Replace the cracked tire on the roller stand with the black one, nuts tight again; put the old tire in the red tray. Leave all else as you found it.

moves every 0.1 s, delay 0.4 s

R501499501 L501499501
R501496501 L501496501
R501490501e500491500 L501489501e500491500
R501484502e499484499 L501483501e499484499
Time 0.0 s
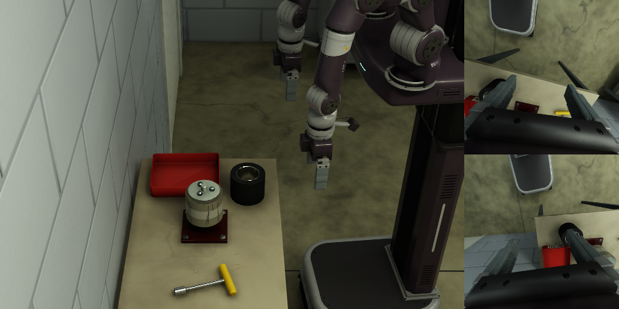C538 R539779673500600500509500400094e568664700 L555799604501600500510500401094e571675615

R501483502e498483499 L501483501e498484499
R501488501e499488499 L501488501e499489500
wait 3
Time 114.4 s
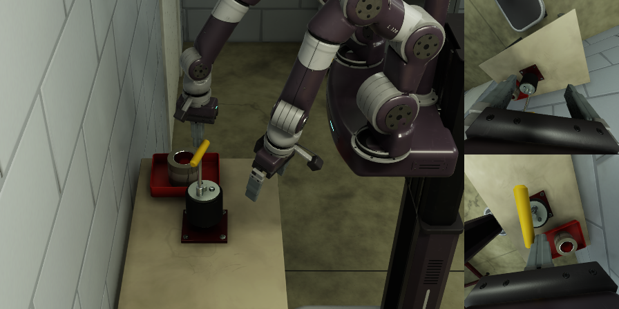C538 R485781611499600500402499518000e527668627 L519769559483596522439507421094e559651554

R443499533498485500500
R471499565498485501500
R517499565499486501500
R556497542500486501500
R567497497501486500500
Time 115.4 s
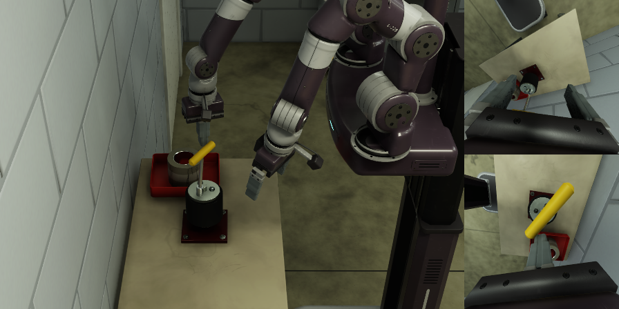C538 R491781606499600500408499461000e528668625 L520768559483596522439507421094e559651554

R457499549498485500500
R495499570499485501500
R539498554500486501500
R568498522500486500500
R562498476501486500500
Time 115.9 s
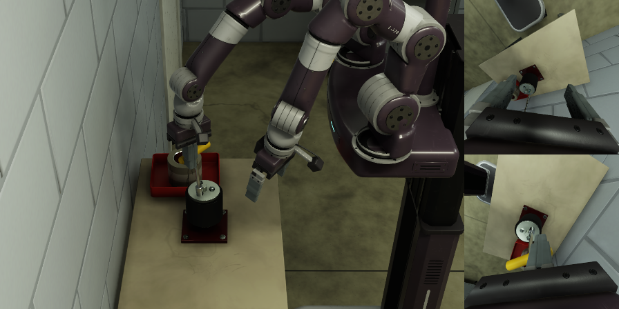C538 R467782600501600500422501437000e518682624 L519769558483596522439507421094e559651554

R538499441501485500500
R493500434501485499500
R453500449500486499500
R436500491499486500500
R440499533498486501500
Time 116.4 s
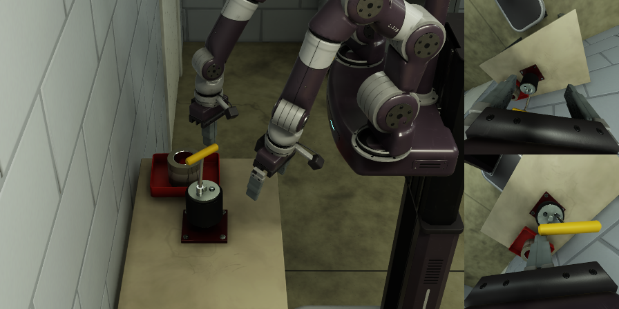C538 R491781602499600500442499418000e529669623 L520768559483596522439507421094e559651554

R477499560499485501500
R520499567500485500500
R556498537500486500500
R572498499500486500500
R551498458501485500500
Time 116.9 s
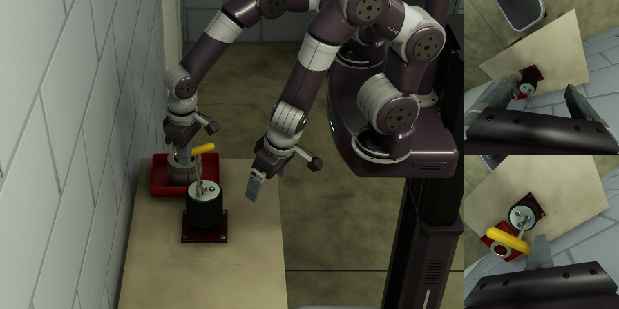C538 R467782604500600500467500406000e518680626 L518769558483596522439507421094e559651554

R517499433501485500500
R472500441501486499500
R441500465500486499500
R446500500499488500500
R468500526498491500500
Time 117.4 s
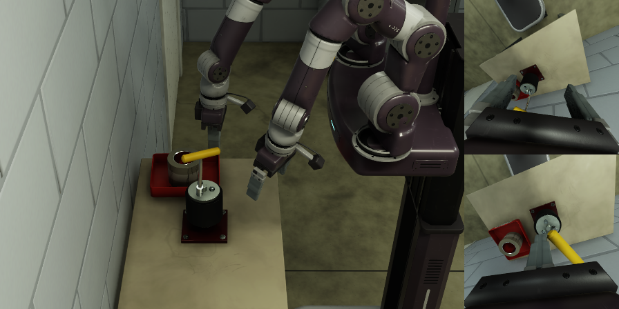C538 R490781598499600500494500400000e529670621 L520768559483596522439507421094e559651554

R487498523
R499498508500499501500
hold
R501499499
hold
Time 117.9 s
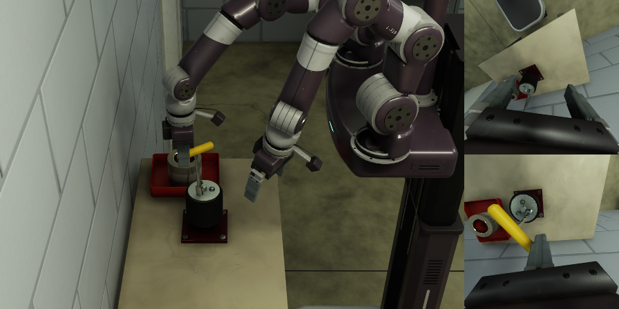C538 R469782596501600500512500401000e519682622 L519769558483596522439507421094e559651554

hold
R500499502
hold
R501499501
Re498496500
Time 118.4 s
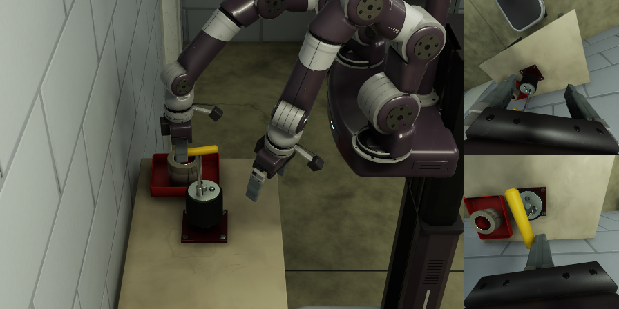C538 R469781596500600500513500401000e519682621 L519769558483596522439507421094e559651554

hold
hold
R505486496500498500500
R511475495500496500540
R523481510500495500540
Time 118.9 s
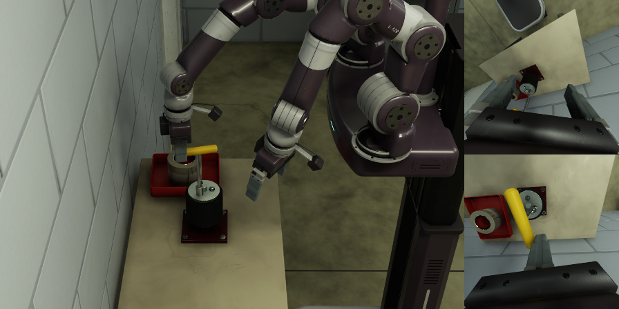C538 R469781596500600500513500401000e518682621 L519769558483596522439507421094e559651554

R532493525500496500539
R522499520
R508502509500499499500
R501511502
R500520500
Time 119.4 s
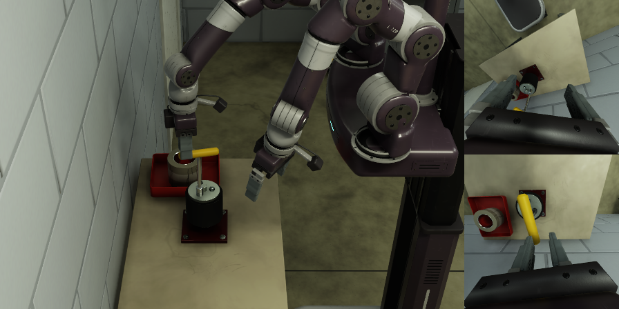C538 R475774598500600500518500402053e524671624 L519769558483596522439507421094e559651554

R501519500
R501513501500500501460
R502506502500500501460
R502500501499500500460
R501499501500500500479
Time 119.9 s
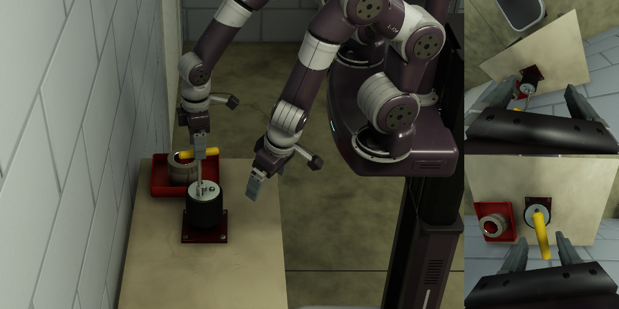C538 R479781601501600500520500402054e523674624 L519769558483596522439507421094e559651554

R501499501500504500500
R501499501500522500500
R501499501500542500500
R501499501500551500500
R501499501500551501500
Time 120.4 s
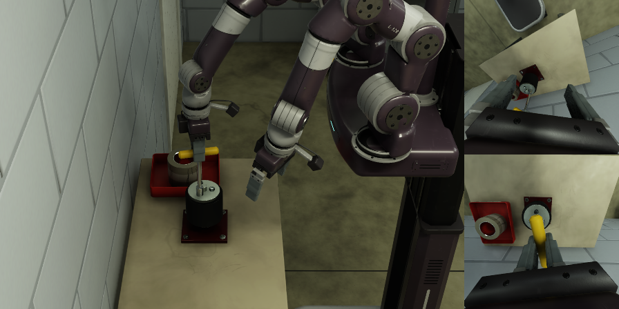C538 R479783602500600500517500402019e522675623 L519769558483596522439507421094e559651554

R501499501500553501500
R500499501500552501500
R500499501500552500500
R500499501500553501500
R500499501500552501500
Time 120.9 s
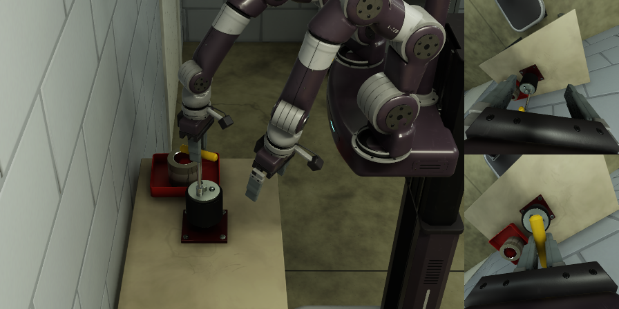C538 R479783602500600500441501419019e522675623 L519769558483596522439507421094e559651554

R500499501500551501500
R500499501501541501500
R500499501501529501500
R500499501500516501500
hold
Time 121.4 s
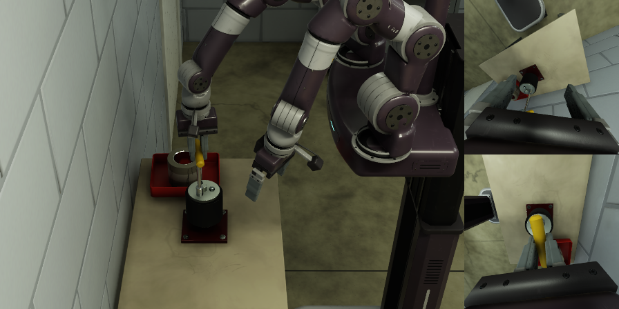C538 R479783602501600500400501504019e522676624 L519769558483596522439507421094e559651554

hold
R500499500501497501500
R500499500501491501500
R500499501500492500500
R501498501
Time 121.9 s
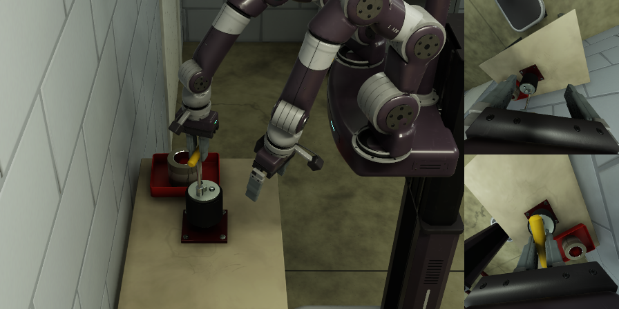C538 R479783602501600500406501535019e522675624 L519769558483596522439507421094e559651554

R501495501
R502490501
R501485501
R502483503499496501500
R502488515496478502500
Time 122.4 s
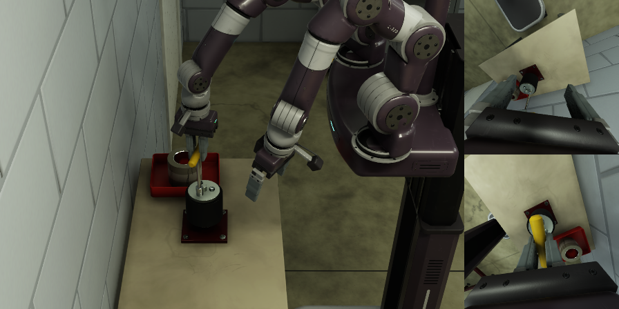C538 R479783602501600500404501527019e522675624 L519769558483596522439507421094e559651554

R503494528492459503500
R502497534490452503500
R500499532491454503500
R499503519495471503500
R500507507
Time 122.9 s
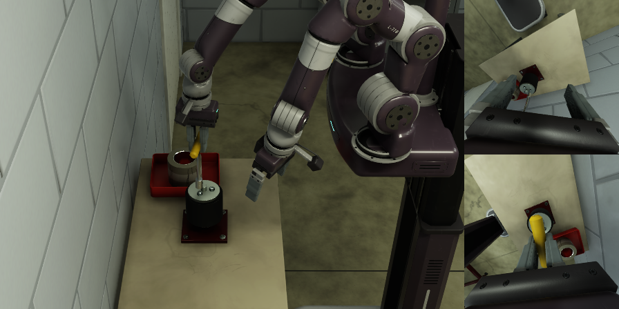C538 R479777606499600496400499503019e525668630 L519769558483596522439507421094e559651554

R502505501501498500500
hold
hold
R501499501499500500500
R501499501
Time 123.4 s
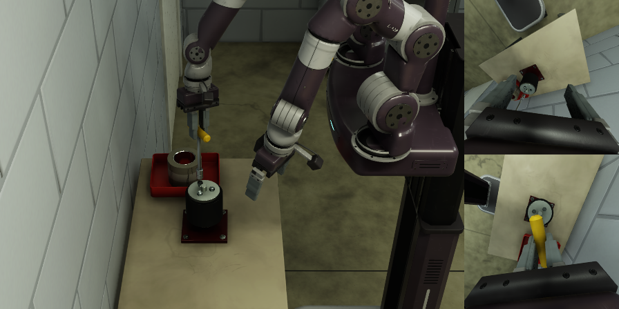C538 R479779617500599485412492453019e523668637 L519769559483596522439507421094e559651554

hold
hold
hold
R502498499
Re498495497
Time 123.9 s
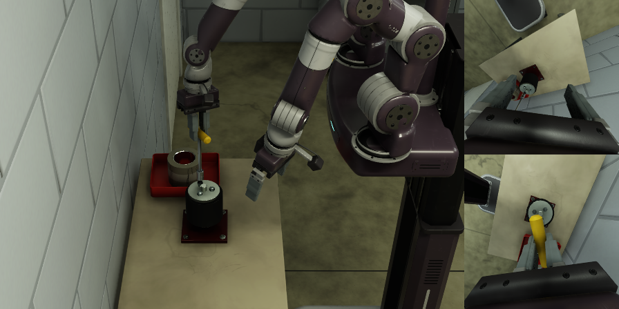C538 R479779616500599484412493453019e523669638 L519769558483596522439507421094e559651554

hold
hold
hold
R501502501500500501500
R502504501500500502500
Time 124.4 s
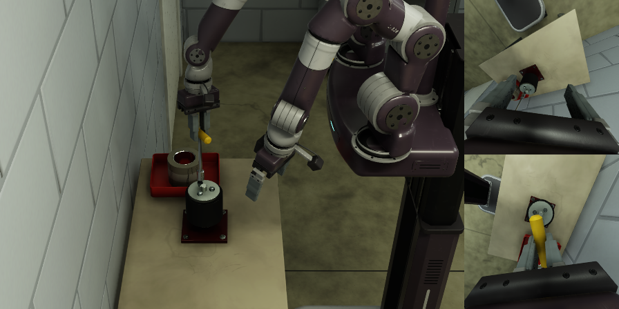C538 R479779616500599484412493453019e522668637 L519769558483596522439507421094e559651554

R502504501
R501502501
hold
R500499500
R501499499
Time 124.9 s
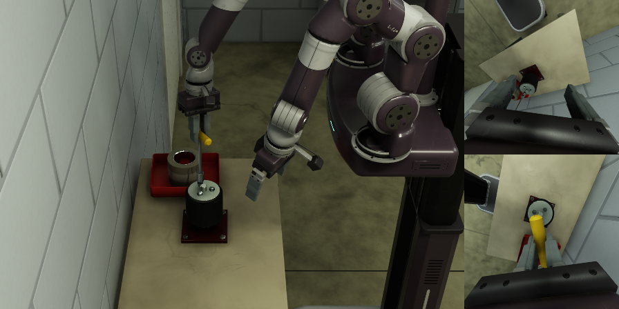C538 R480780616498599485412491452019e522669637 L519769558483596522439507421094e559651554

R501499498
R501499497500497501500
R501499497500496501500
R501499498500502500500
R501499498499508499500
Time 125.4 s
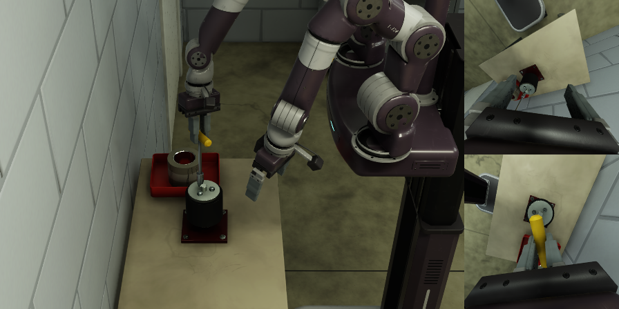C538 R479781616498599485412491452019e522669637 L519769558483596522439507421094e559651554

R501499499499504499500
R501499499499497500500
R501500500499495501500
R501500500499496501500
R501500500499499500500
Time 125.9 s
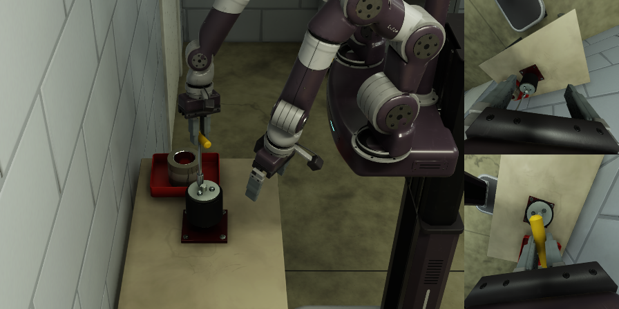C538 R479781615498599486411492455019e522669636 L519769558483596522439507421094e559651554

R501500501499502500500
hold
R501499501500501500500
hold
hold
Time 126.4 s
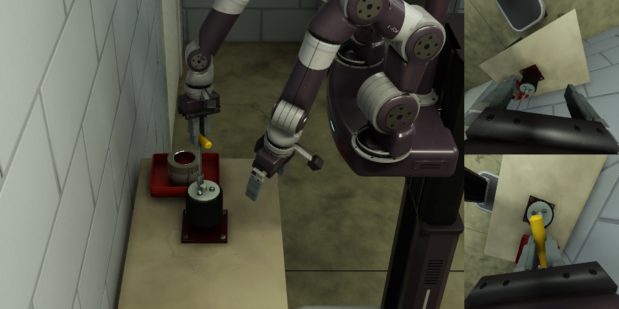C538 R479781615498599485413491452019e522669636 L519769558483596522439507421094e559651554

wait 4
R501500502
hold
hold
R501500499503500500500
R501499497505500500500
R501499495506500500500
R501499494507500500500
R501499493507500500500
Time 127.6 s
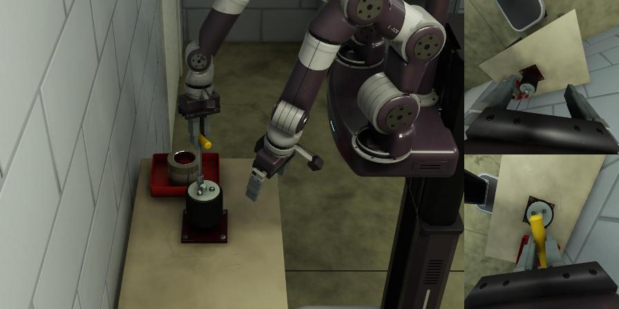C538 R479781615498599485413491452019e522670635 L519769558483596522439507421094e559651554

R501500493506500500500
R501502496503500501500
R501503499501504501500
R501502501499524500500
R501500501499546500500
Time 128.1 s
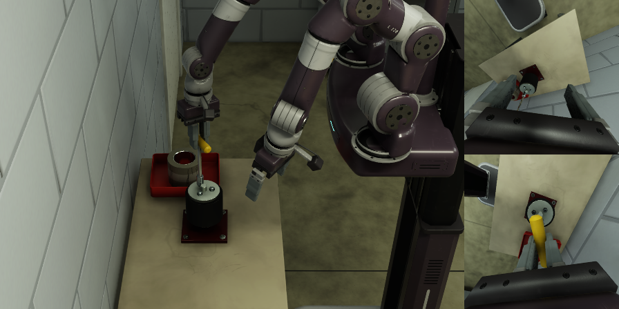C538 R479782611499600498413498452019e522672629 L519769558483596522439507421094e559651554

R501499501500555500500
R501499500501552500515
R501499501500533500500
R501499501500511501500
hold
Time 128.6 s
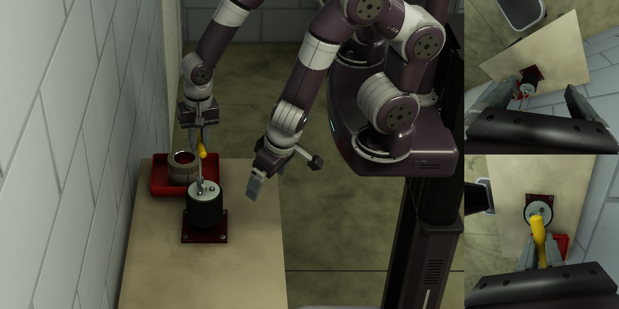C538 R479783611499600501400499497019e522673628 L519769558483596522439507421094e559651554

R501497501
R501484500499500500500
R500472501498500499500
R494476508
R487489515500500500466
